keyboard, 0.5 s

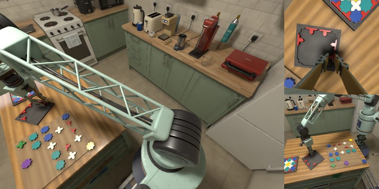R -811 781 484, 0 100 0, 23 0 97, 27. Base. Camera 821, 0 81 58, 100 0 0

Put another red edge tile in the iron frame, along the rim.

> z15
